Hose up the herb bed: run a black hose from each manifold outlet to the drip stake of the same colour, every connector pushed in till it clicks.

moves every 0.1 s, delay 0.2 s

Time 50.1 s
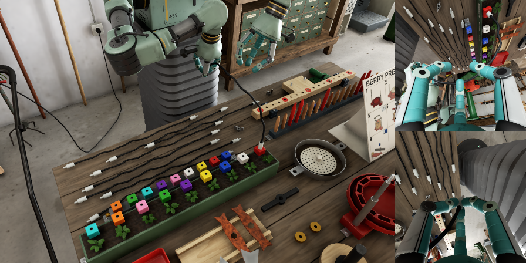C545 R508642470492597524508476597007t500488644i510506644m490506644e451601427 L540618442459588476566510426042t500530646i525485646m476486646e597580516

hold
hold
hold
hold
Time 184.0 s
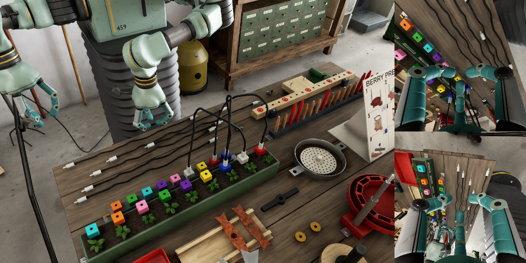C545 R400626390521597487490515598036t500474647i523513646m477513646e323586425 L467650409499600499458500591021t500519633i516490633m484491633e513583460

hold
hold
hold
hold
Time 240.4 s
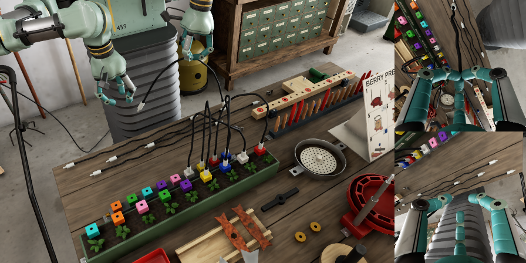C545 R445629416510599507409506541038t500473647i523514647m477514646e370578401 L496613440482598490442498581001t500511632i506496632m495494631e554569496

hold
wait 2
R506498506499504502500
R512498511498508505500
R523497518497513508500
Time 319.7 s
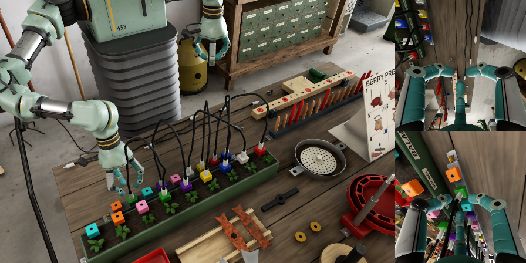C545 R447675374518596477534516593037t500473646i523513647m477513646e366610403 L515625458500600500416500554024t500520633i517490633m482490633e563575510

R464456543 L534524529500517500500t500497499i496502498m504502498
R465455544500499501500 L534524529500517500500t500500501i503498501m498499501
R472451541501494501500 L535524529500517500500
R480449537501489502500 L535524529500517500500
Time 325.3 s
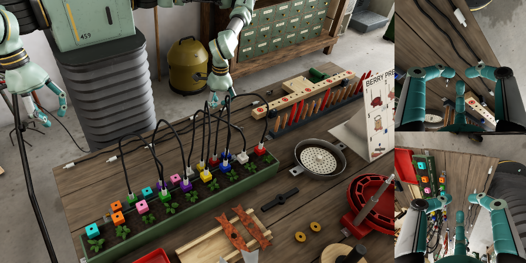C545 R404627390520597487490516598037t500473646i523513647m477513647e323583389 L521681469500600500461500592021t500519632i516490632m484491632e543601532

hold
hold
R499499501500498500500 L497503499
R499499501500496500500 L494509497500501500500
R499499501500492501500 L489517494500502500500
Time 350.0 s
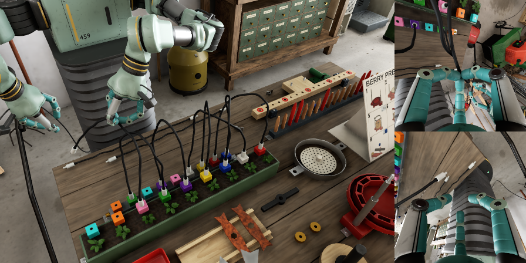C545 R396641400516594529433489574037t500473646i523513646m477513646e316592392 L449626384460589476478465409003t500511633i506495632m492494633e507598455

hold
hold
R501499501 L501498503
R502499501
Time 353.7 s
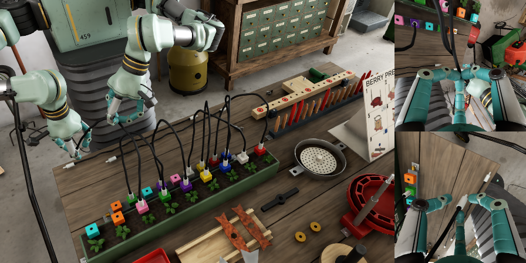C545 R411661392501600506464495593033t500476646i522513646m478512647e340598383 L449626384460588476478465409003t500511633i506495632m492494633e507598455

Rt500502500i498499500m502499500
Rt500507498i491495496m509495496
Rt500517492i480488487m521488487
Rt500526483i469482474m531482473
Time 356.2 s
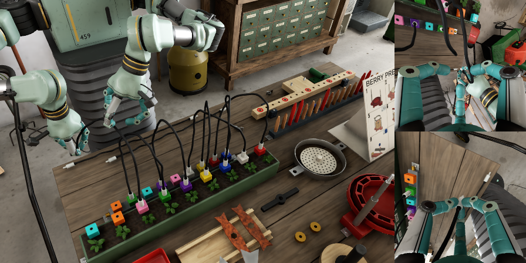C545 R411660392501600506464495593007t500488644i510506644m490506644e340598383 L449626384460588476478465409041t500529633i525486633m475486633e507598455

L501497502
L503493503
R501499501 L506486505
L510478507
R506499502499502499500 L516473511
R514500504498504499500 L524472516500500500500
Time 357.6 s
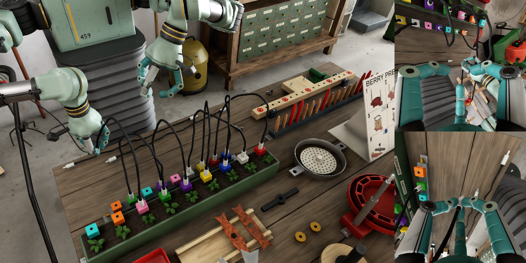C545 R427662395507600500481502598007t500488644i510506644m490506644e353601382 L473613399460588476476465409041t500529633i525486633m475486633e523590470

R541503508496514495500 L523501531498524493500
R541503508496514495500 L522502531498524492500
R541504508496514495500 L521502531498524492500
R541504508496513495500 L521502530498524492500
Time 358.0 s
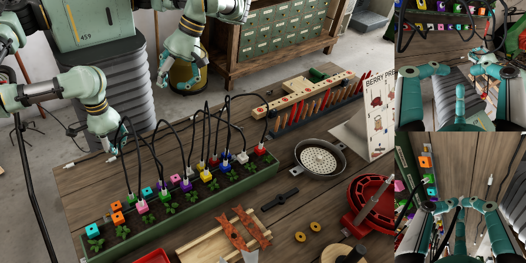C545 R440664397512599494496506600007t500488644i510506644m490506644e364605382 L482613409462591483456466417041t500529633i525486633m475486633e529588479

R540504508496513495500m529480474 L521501530498524492500
R540504508496513495500 L521502530498525492500
R540504508496514495500 L521502530498525492500
R540504508496514496500 L520502531498525493500
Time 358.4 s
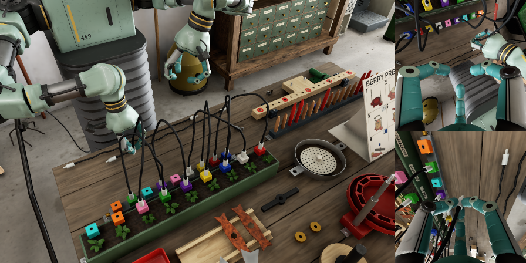C545 R453665399515598488511510599007t500488644i510506644m490506644e377608384 L489614418466593490433468432041t500529633i525486633m475486633e533584486

R540504505496513496500e540497513 L520501530498524493500
R539504500497511496500e537495513 L520502531498524493500
R538505490497509497500 L520502530497524492500
R536506479 L520502530497525492500
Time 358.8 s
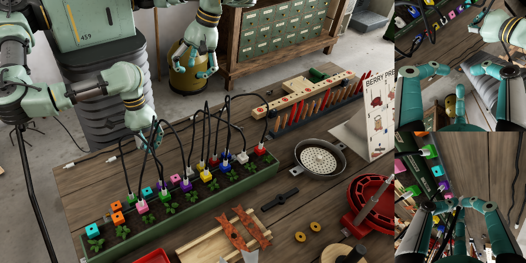C545 R467667401518597481528514595007t500488644i510506644m490506644e392609389 L497615429472596497414474456041t500529633i525486633m475486633e537580495

R533508471 L520502530498524492500
R529511468t500526483i469482473m531482473 L520502530498524492500
R522515474500500499500 L520502530498524492500
R513519483 L520502530498524492500
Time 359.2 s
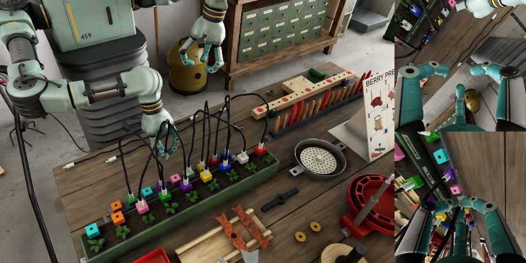C545 R479670395518596478534515593007t500488644i510506644m490506644e400609393 L504617438480598500404480481041t500529633i525486633m475486633e539577504

R505520492 L520501530498525492500
R501517497 L519502531498525492500
R499512500 L519501530498525492500
L519502530498524492500
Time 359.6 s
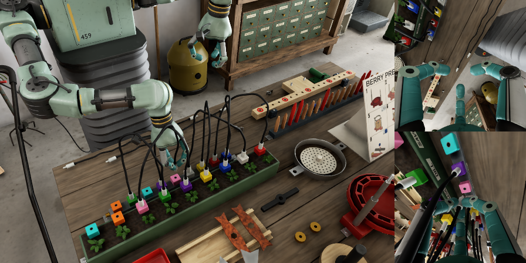C545 R484676389518596478534514593007t500488644i510506644m490507644e403613395 L511618448489599501401489507041t500529633i525486633m475486633e541574513

R499502500 L518501528498522493500
L515501523498518494500
L510500517499513496500
hold
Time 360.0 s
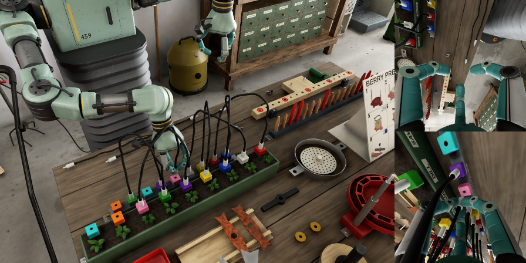C545 R484678389519596478534515593007t500488644i510506644m490507644e403615395 L518619457497600501406497533041t500529633i525486633m475486633e542573523

hold
hold
hold
hold
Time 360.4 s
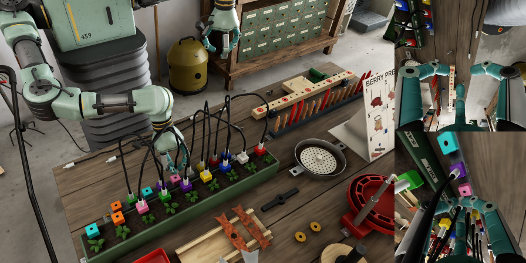C545 R484678389519596478534515593007t500488644i510506644m490507644e403615395 L520619460500600500409500541041t500529633i525486633m475486633e542573525

hold
R498498501
R497498500 L497498499
hold
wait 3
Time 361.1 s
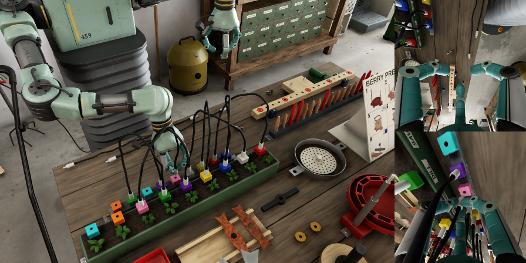C545 R484678389519596478534515593007t500488644i510506644m490507644e402615395 L520619459500600500409500541041t500529633i525486633m475486633e542573525

R498499501
hold
R498500501
R498501501
R498504501501500501500
R497506501
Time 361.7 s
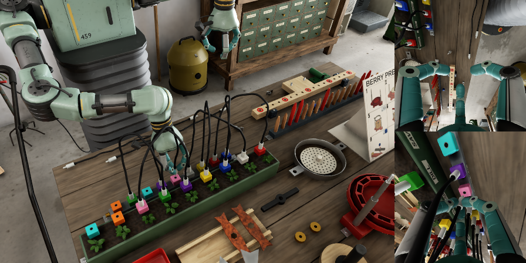C545 R484678389519596478534515593007t500488644i510506644m490507644e402615395 L520619459500600500409500541041t500529633i525486633m475486633e542573525

R498508501
R498509501
R498509501
R498507501
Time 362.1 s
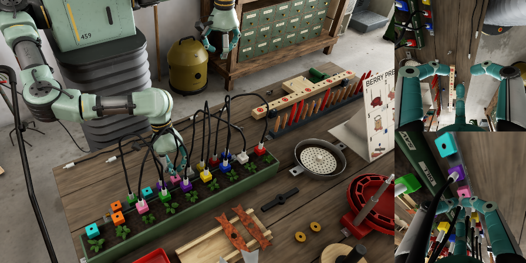C545 R483681389518596479534514593007t500488644i510506644m490507644e402616395 L520619459500600500409500541041t500529633i525486633m475486633e542573525

R499505500
hold
hold
hold
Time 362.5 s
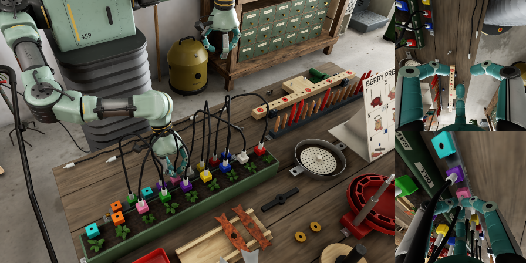C545 R483683389518596479534514593007t500488644i510506644m490506644e402617396 L520619459500600500409500541041t500529633i525486633m475486633e542573525

hold
R498503500
R498504500
R498506500
R498509501
R498512501
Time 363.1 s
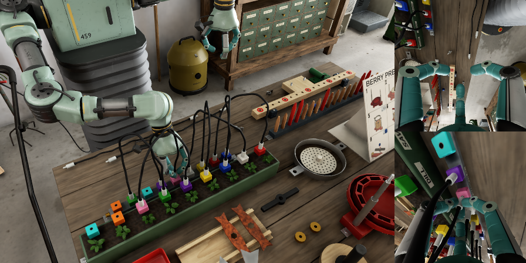C545 R483683389518596479534514593007t500488644i510506644m490506644e403618396 L520619459500600500409500541041t500529633i525486633m475486633e542573525

R498514501e502504503
R497515500e502502502
R497516500
R497516500
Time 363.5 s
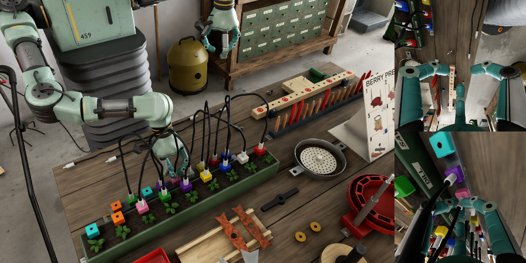C545 R483684389519596478534514593007t500488644i510506644m490506644e403618396 L520619460500600500409500541041t500529633i525486633m475486633e542573525

R497516500
hold
hold
hold
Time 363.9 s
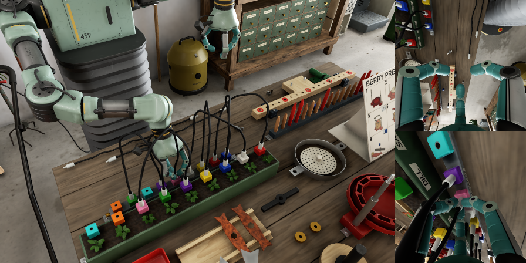C545 R483685389519596478534514593007t500488644i509506644m490506644e403617396 L520619460500600500409500541041t500529633i525486633m475486633e542573525

R497510500
R497508500
R498504500
R498501500
R498498500
R498497500
hold
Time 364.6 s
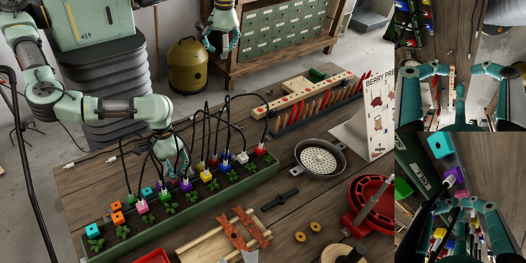C545 R483685389518596479534514593007t500488644i510506644m490506644e403617396 L520619459500600500409500541041t500529633i525486633m475486633e542573525

hold
hold
Rt500514492i483490488m517489488
Rt500500499i499500500m501500500
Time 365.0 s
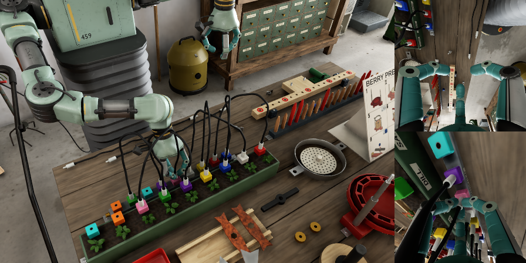C545 R483685389518596479534514593007t500488644i510506644m490506644e403617396 L520619459500600500409500541041t500529633i525486633m475486633e542573525

Rt500499500i501501500m499501500
Rt500498500i502501500m498501500
Rt500497500i503501500m498501500
R499498501t500493500i507503500m494503500
Rt500493501i508504501m492504501
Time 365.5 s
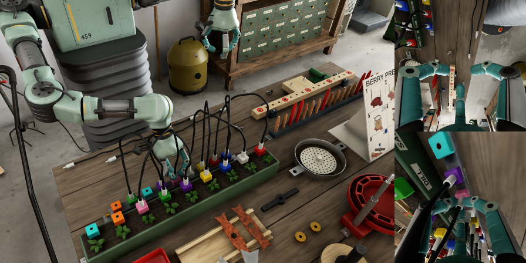C545 R483685389518596479534514593013t500485645i512508645m487508645e403617396 L520619459500600500409500541041t500529633i525486633m475486633e542573525

Rt500494501m492504501
Rt500497501i504502501m493503501
Rt500498501i502501501m495502502
hold
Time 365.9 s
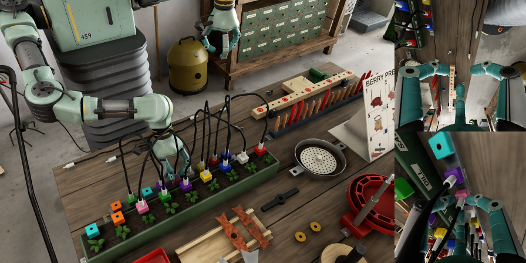C545 R483685389518596479534514593029t500477646i519511646m480512646e403616396 L520619459500600500409500541041t500529633i525486633m475486633e542573525

hold
R499495501
R498490501m500501500
R497484503
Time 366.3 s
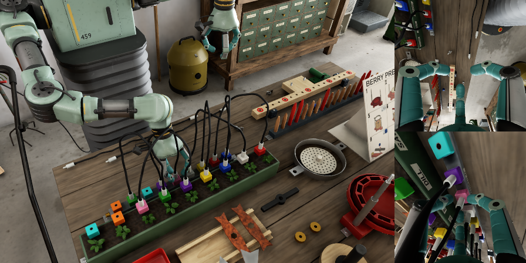C545 R483685389518596479534514593034t500476646i520512646m476513647e403616396 L520619459500600500409500541041t500529633i525486633m475486633e542573525

R495479505t500497500i502501500m499502500
R490476510
R486474514t500498500i502501500m500500499
R481474520
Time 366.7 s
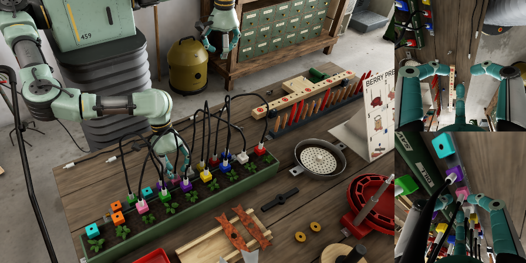C545 R482679390518596479534514593037t500474647i522512646m476514647e402613395 L520619459500600500409500541041t500529633i525486633m475486633e542573525

R479475523
R477474525m501499500
R477474526
R476472527
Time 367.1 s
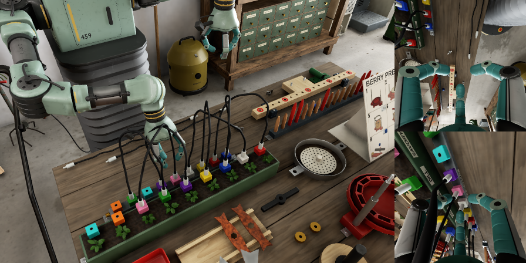C545 R478673395518596479534514593037t500473647i523513646m477514646e399609392 L520619459500600500409500541041t500529633i525486633m475486633e542573525

R475471528 L498499500t500495500i496502500m504502500
R474469529 L493501500499502500500t500494500i495503500
R473469529 L486504498499504500500m504502500
R472470526500499500500 L470510494500508500500t500497500i495503500m504502500
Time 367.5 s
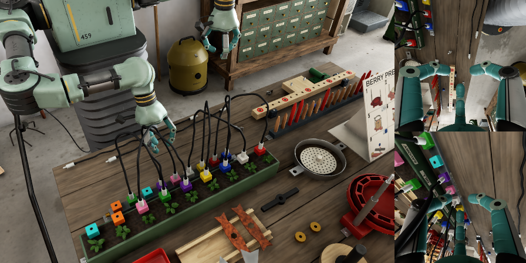C545 R469663405518596479534514593037t500473647i523513646m477513647e394603389 L520619459500600500409500541035t500525633i522487633m477487633e542573525

R470471520500498500500 L455517490500512499500t500498500i496503500m504502500
R466474508500496500500 L442522487500515499500t500497500m504502500
R462477498501494501500 L436525486500517500500t500497500
R458479489501493501500 L433525485500518500500t500499499i496502498m503502498
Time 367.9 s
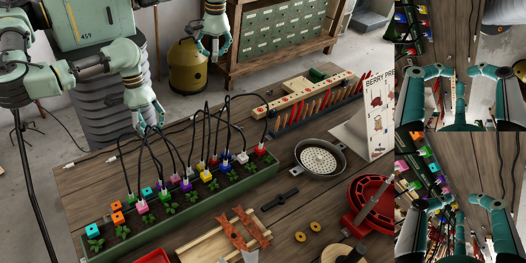C545 R461655412519596479532514594036t500473647i523513646m477513647e390597387 L509624457501600500414501550026t500521633i518490633m482489633e541575518

R457480486501492501500 L432526485500518501500t500499500i499500500m501501500
R457480485500492501500 L432526485500518500500t500499499i497501498m503502499e484519436
R457480485500491501500 L433527486500518501500t500499501i501499501m500500501e479521435
R457480484500491502500 L433527486500518501500e474521434
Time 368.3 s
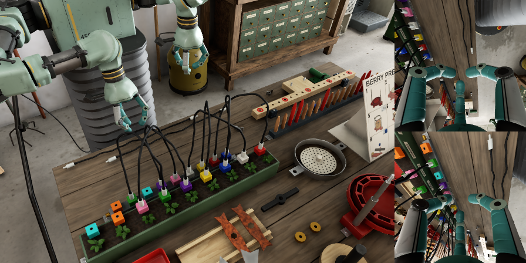C545 R448648408519596481525514596036t500473647i523513646m477513647e376592383 L489632452501600500425501566021t500520632i515491632m484491632e538578500

R457481484500492502500 L433527486500518501500i502499501
R457480484500492501500 L432526485499518500500
R457481484500492501500 L433526486499518500500
R457480484500492501500 L435527486499518500500
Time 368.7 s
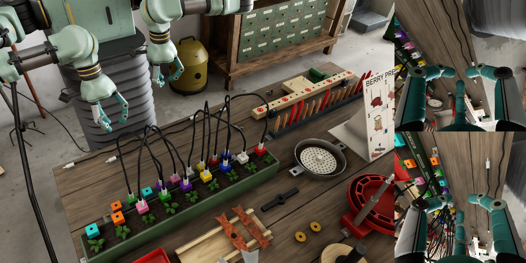C545 R437643403519597483517514598036t500473647i523513646m477513647e365589382 L471640448500600500437500578021t500519633i516491633m484491633e532583485

R457481485500491501500 L440530487500516501500
R458480485500491501500 L454537491500513501500
R458480485500491501500 L470545495500508501500
R459480485500492501500 L485552498e488539490
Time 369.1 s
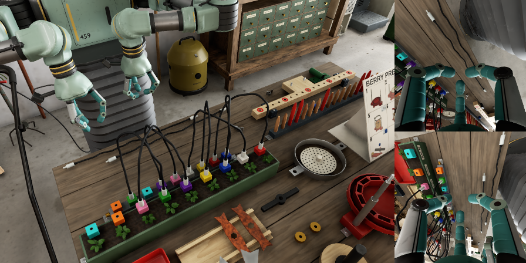C545 R423638398520597484508514599036t500473647i523513646m477513647e348586382 L451649443500600500453500588022t500519633i517490633m484491633e519588465

R459480485500492501500 L495557500e494543498
R459480485500492502500 L499559501499501500500e496545502
R460481485500492502500 L500558502
R465483488500493501500 L500550502
